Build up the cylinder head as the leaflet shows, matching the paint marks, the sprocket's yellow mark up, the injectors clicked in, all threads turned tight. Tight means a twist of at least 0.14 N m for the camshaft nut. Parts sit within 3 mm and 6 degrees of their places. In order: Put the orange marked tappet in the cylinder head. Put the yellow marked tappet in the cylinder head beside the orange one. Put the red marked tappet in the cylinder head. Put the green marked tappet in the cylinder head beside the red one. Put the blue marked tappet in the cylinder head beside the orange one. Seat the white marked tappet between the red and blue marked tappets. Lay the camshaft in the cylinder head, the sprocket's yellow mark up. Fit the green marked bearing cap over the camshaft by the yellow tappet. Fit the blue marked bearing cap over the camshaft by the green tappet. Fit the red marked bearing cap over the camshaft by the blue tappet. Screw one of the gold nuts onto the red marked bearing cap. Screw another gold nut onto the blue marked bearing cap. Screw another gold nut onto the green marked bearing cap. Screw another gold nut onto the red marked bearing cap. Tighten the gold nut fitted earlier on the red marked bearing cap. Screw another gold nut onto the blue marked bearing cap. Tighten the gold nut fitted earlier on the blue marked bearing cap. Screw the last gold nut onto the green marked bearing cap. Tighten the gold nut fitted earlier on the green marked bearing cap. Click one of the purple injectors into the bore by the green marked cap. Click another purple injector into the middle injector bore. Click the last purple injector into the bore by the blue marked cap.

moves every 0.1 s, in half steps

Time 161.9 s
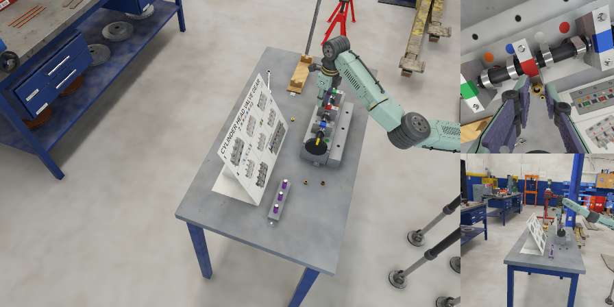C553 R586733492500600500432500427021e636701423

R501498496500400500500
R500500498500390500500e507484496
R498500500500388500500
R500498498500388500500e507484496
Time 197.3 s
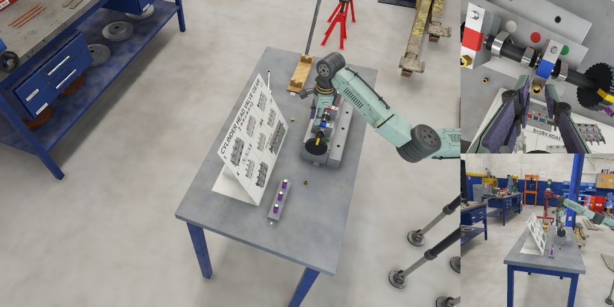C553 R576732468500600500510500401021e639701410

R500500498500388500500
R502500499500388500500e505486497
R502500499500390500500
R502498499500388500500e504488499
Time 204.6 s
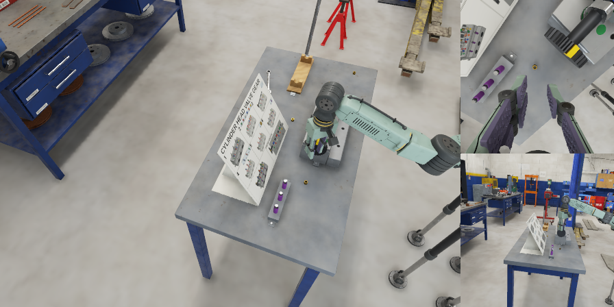C553 R567728426500600500595500532028e647697394

R496598481500468500500e510544459
R498610489500482502500e504544464
R499606498
R500588500
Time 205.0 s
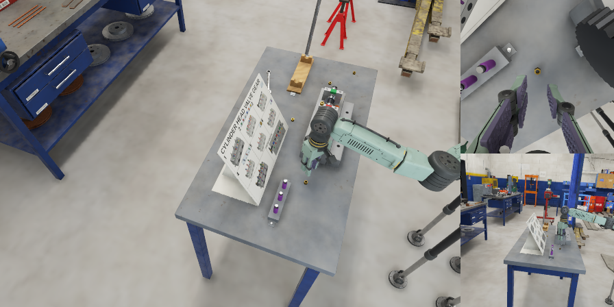C553 R567752423500600499586501551028e648707387

R500558500
R500530500
R500510500
hold
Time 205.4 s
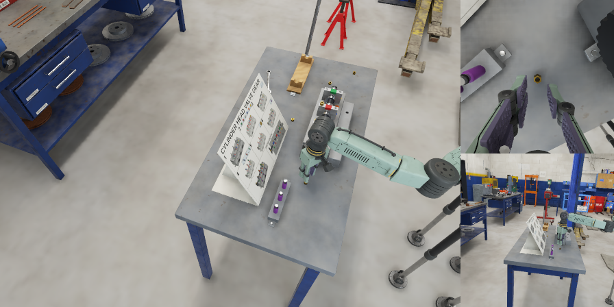C553 R567760423500600500586501551028e648712385

hold
hold
R500516500
R500532498
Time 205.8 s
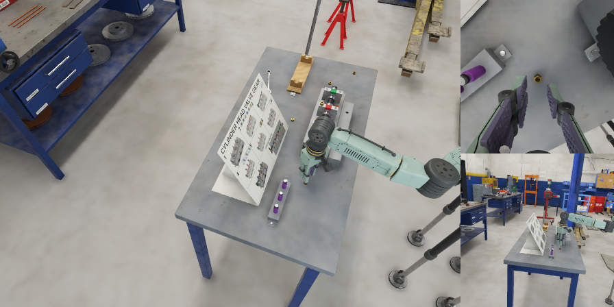C553 R567761423499600500586501551028e648712385

R500540498500500498500e501516494
R502540500e501510496
R502536500e501512496
R500530500500502500479
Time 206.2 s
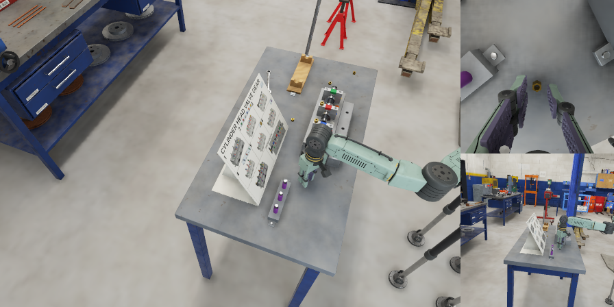C553 R567769423500600500586500551028e648715384

R500518500
R500508500
hold
hold
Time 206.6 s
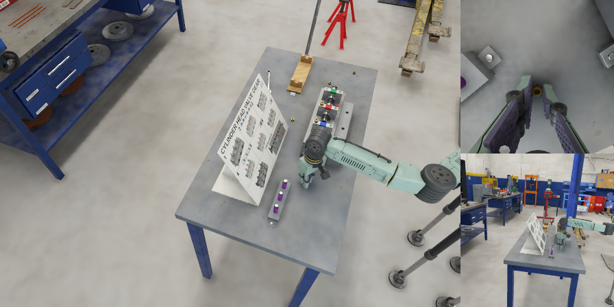C553 R567772423500600500587500550013e648717384

hold
hold
hold
R500476500
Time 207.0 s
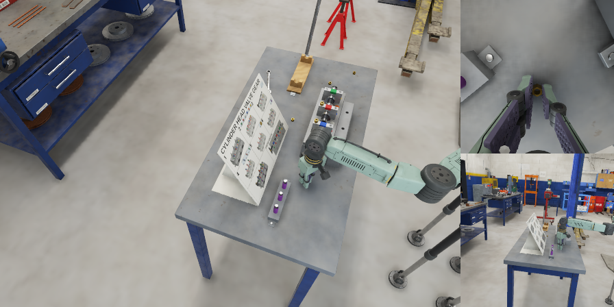C553 R567772423500600500587500550012e648717384

R500450500
R500428500
R500418500e499456514
R500414500e500452516
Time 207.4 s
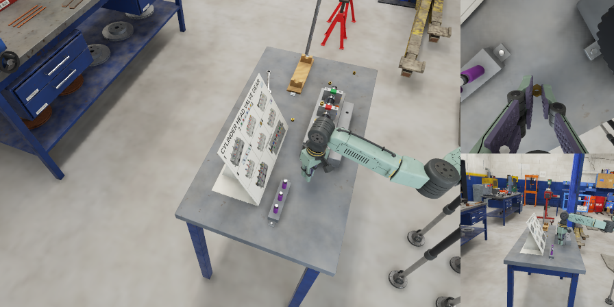C553 R567758422500600500587500550011e648710385

R501410502500498500500e500454518
R503402507500494500500e498454524
R507396514500488500500e499448531
R517402533500474500500e501450531
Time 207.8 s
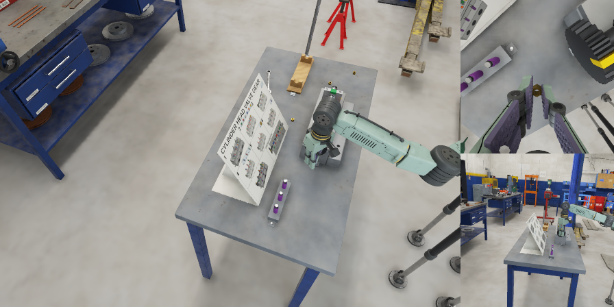C553 R567737424500600500584500554011e648700390

R528414554500458500500e501450531
R536442572498442500500
R540470583500432500500
R543490588502428499500e501482515
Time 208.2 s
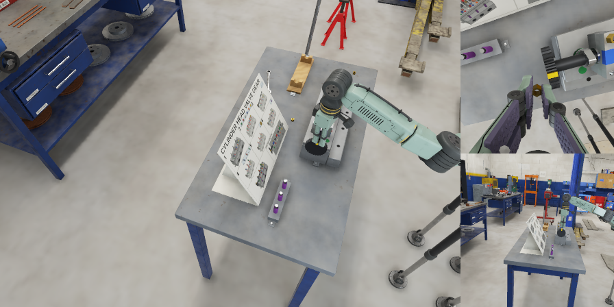C553 R574724438499600499557501582011e648692395

R545498589502428499500e500480516
R543500586500428500500e499480520
R543502586500428500500e498480524
R543502588502428499500e499478531
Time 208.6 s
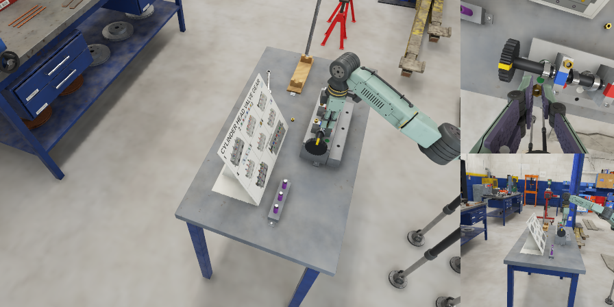C553 R584724457500600499507501600011e648687400

R541500586502428499500e497482532
R543498588502428500500e488498534
R543500586500428500500e487500538
R543502586500428500500e486502542
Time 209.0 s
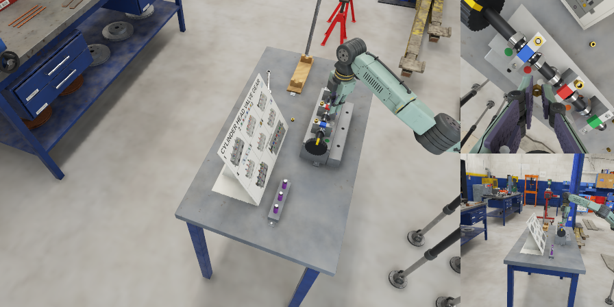C553 R593724476500600500455500589011e647685408

R541500586502428500500e486500544
R543500588502428500500e482508549
R543502586500428500500e483508554
R542506584500430500500
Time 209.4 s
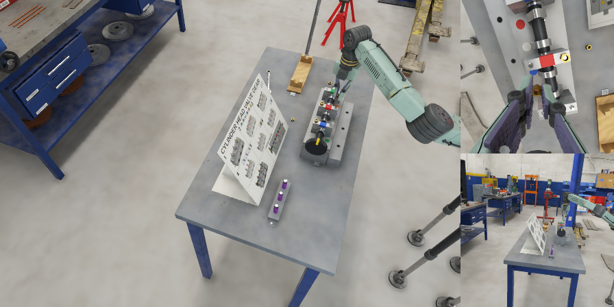C553 R601724493500600500420500559011e643686418

R539510579502434500500
R529518560502450500500
R518524537502468500500
R508518518502484499500
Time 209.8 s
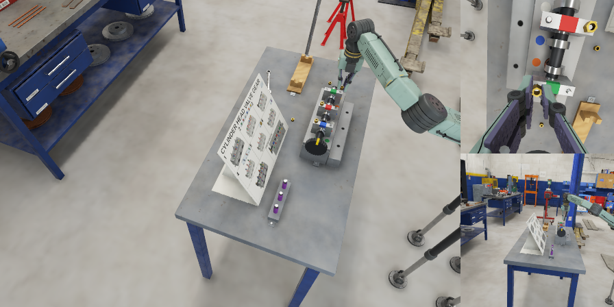C553 R608728508500600500402500520011e642685427

R503506505500494500500
hold
R500500500500500500500
R500500500
hold
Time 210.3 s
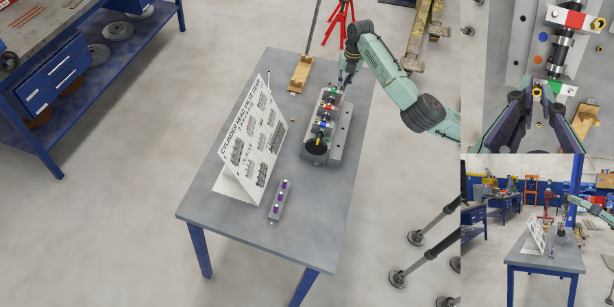C553 R609728509500600500401500517011e642685427

R500502500
R498510500
R498516500
R498518500
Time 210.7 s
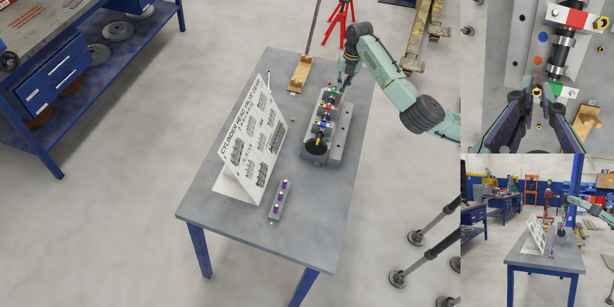C553 R609731509500600500401500517011e641686427

R500512500
hold
hold
R500504500500548500500e498506500
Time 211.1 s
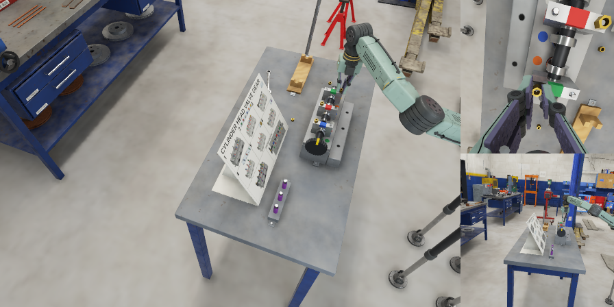C553 R609731509500600500402500520011e641687427

R500502500500596500500
R500502500500616500500e487526503
R500502500500618500500
R500502500500616500500e489524504
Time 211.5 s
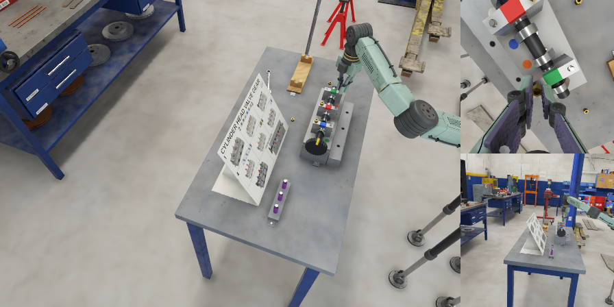C553 R609731509500600500450500587011e639692427

R500502500498614500500
R500502500500616500500e490522506
R500502500500616500500
R500502500500616500500e493518503
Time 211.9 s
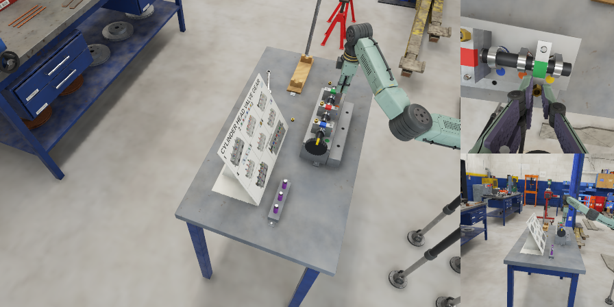C553 R609731509500600500522500598011e637697428

R500502500500616500500
R500502500500614500500e498504501
R500502500500618500500e502492499
R500502500500614502500
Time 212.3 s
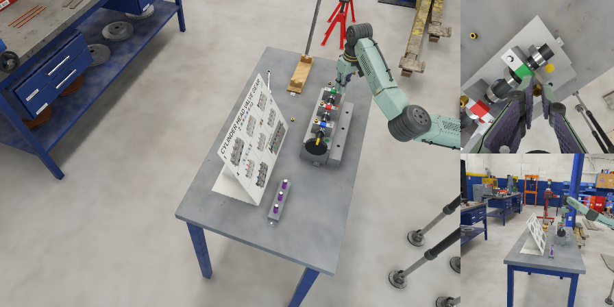C553 R609732509500600500593500537011e637698428

R500502500500614502500e498506500
R500502500500614500500e502492499
R500502500500616500500
R500502500500618500500e495512503
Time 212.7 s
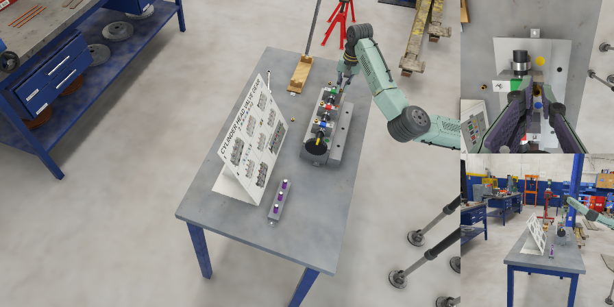C553 R609732509500600500590500456011e636698428

R500502500500616500500e502492499
R500502500500618500500e503490497
R500502500500618502500
R500502500500618500500e498506501
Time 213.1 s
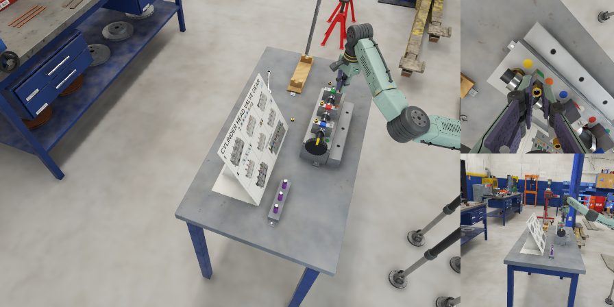C553 R609732509500600500534500406011e636699428

R500502500500614500500e502494499
R500502500500616500500e500500500
R500502500500618500500
R500502500500618500500e495516503
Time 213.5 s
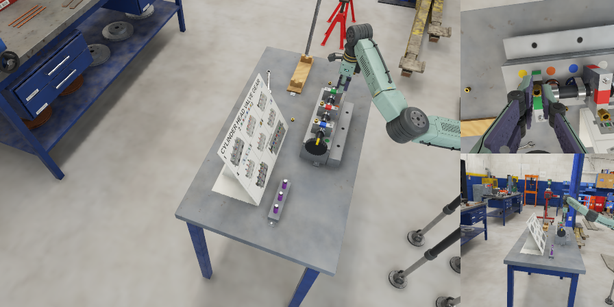C553 R609732509500600501443501418011e636700428

R500502500500608500500e498506501
R500502500500568500500
R500502500500526500500
hold
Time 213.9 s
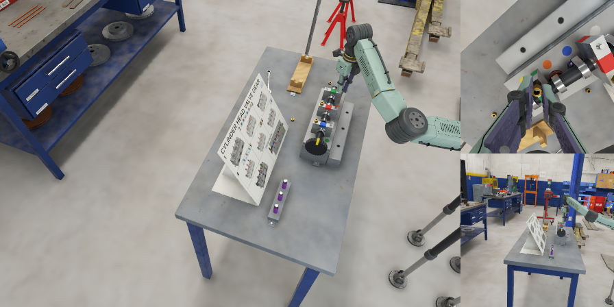C553 R609732509500600501415500448011e636701428

hold
R500502500498500500510
hold
hold
hold
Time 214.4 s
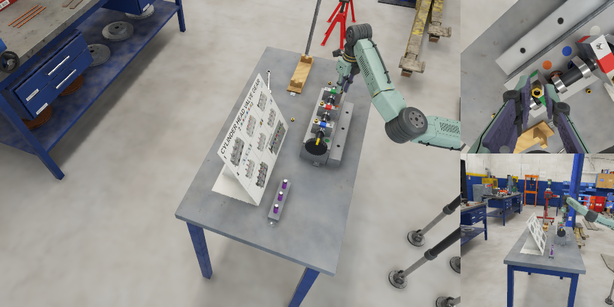C553 R609732509500600500414500448021e636701429

hold
hold
R500498500502474500500e503490497
R498498501502428500500
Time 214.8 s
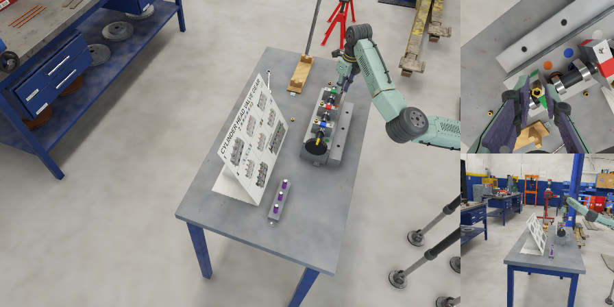C553 R608732509500600501422500437021e636700428

R496496501500396500500e508476500
R498498501500384500500
R500498500500382500500e510476494
R501500496500386500500
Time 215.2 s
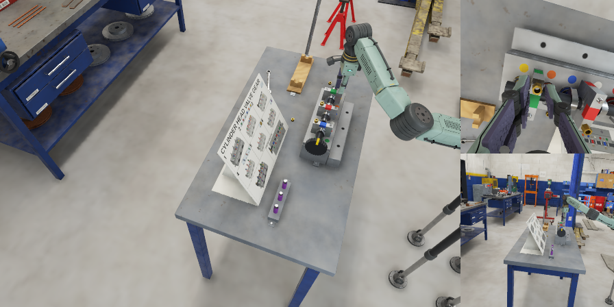C553 R608732509500600500485500401021e637695428

R500500498500384500500e510476494
R500502498500386500500
R500500498500382500500e514472495
R503500497500384500500
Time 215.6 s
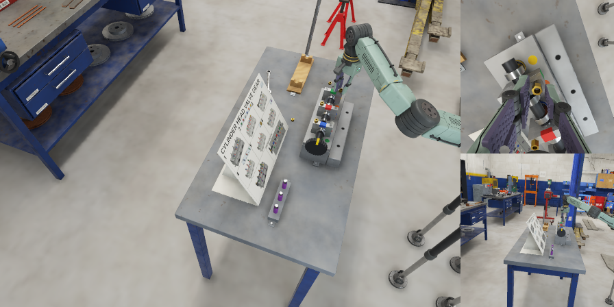C553 R608732509500600500565500424021e640691427

R502498499500382500500e505488497
R504500501500384500500
R502500500500384500500e500500500
R502500500500386500500
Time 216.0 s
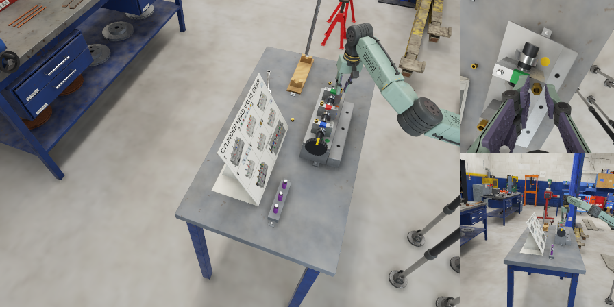C553 R609731509500600500599500511021e640688426

R502500500500386500500
R501500502500382500500e498504500
R501500502502384500500
R501502502500386500500e498506501
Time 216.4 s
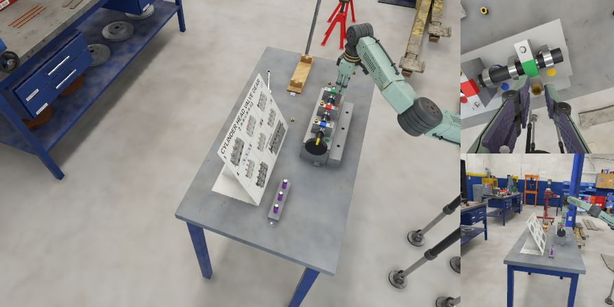C553 R609732509500600500566500575021e640688426

R501500502500382500500
R501500504500384500500
R500498502500384500500e498504501
R500500502500382500500
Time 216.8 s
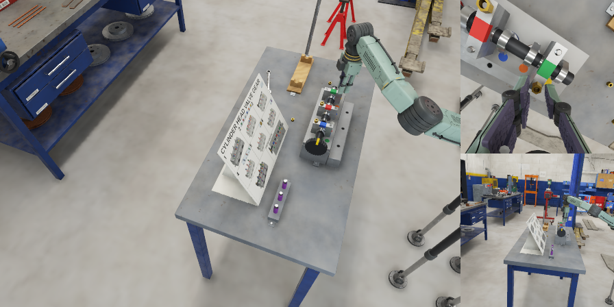C553 R609731510500600500474500597021e641688427

R498502501500384500500e498508501
R498500501500386500500
R498500501500406500486
R498498501500442500500
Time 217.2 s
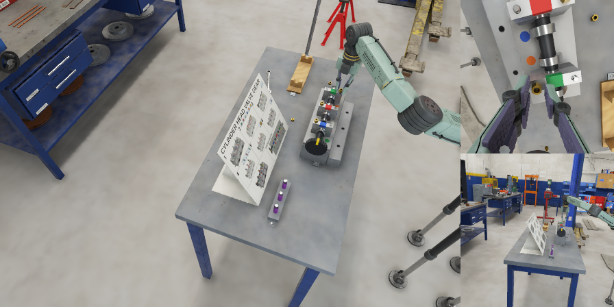C553 R609731510501600500416501554018e641688427

R500500500500474500500
R500500500500492500500
R500500500501522502500
R500500500502568500500
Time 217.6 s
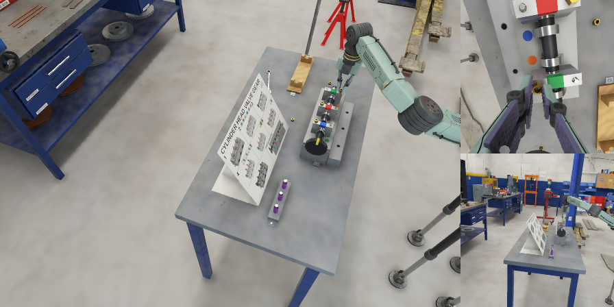C553 R609732510500600500419500559012e641688427

R500500500500602500500e488524499
R500500500500612500500
R500500500500612500500e491522502
R500500498500610500500
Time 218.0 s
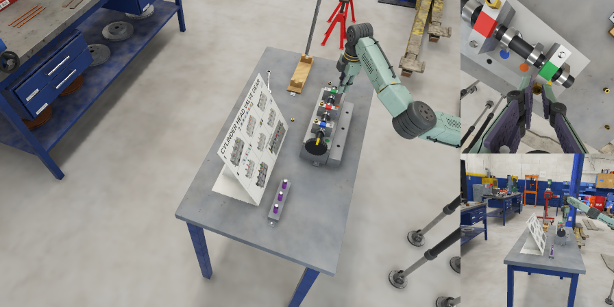C553 R609732509500600500477500597012e638693427

R500500498500612500500e491520502
R500500498500614500500
R500500500500610500500e493518503
R500500500500610500500
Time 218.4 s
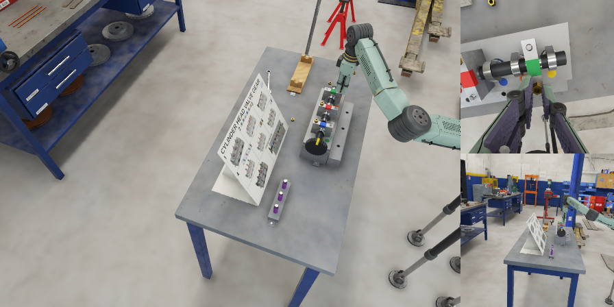C553 R609732509500600500563500577012e637698428

R498500500500614500500e500502500
R498500500500612500500e505490497
R498500500500612500500
R498500500500608500500e495512503
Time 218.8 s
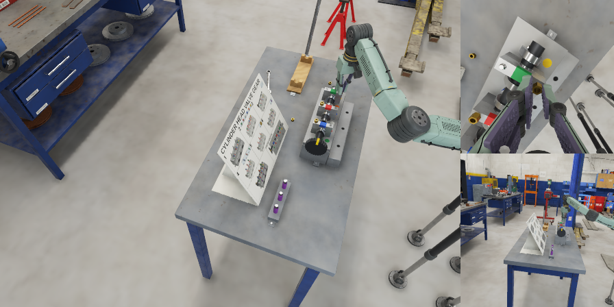C553 R609732509500600500599500517012e636699428

R498500500500612500500e503492497
R498500500500612500500e503490497
R498500501500614500500
R500500502500612500500e500500502
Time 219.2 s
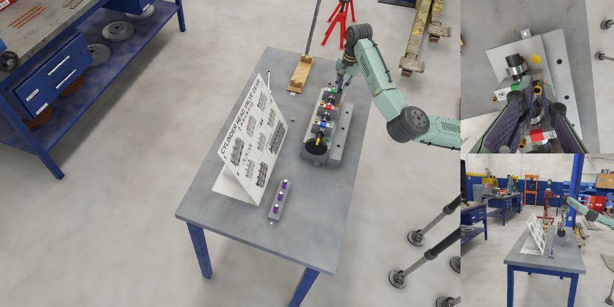C553 R608732509500600500579500439012e636699428

R500500502500610500500e505490497
R500500502500610500500
R500500502500612500500e497510503
R500500502500610500500e502492500
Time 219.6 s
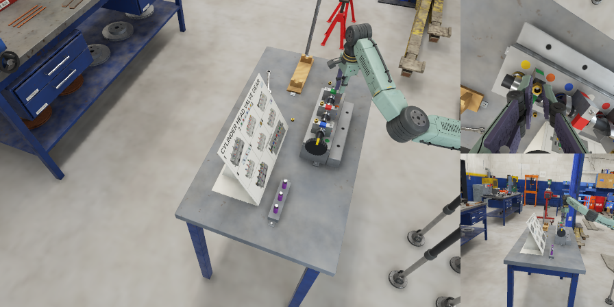C553 R608732509500600500510500400012e636699428

R500500502500612500500e502492499
R500500502500610500500
R500500502500612500500e495516505
R501500502500612500500
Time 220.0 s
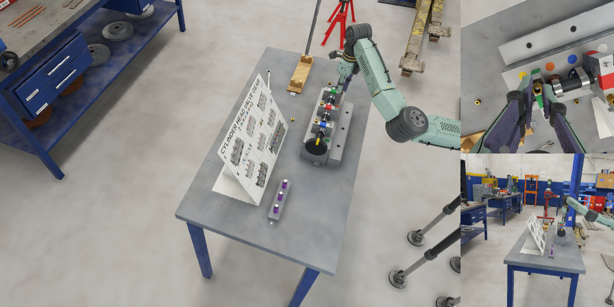C553 R608732510500600500426500432012e636700429

R500500500500586500500e498510501
R500500500500544500500
hold
hold
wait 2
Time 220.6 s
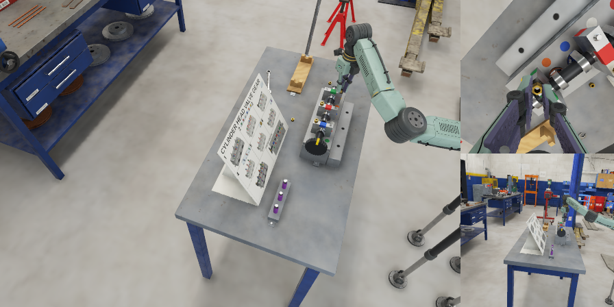C553 R608732510500600500410500457012e635701429

R498500500500500500510
R498500500500500500509
hold
hold
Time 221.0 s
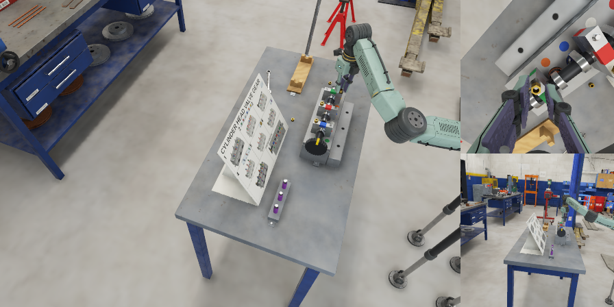C553 R608732510500600500410500457021e635701429

R502500500500474500500
R500500500500430500500
R499500498500396500500e505482495
R499500498500386500500
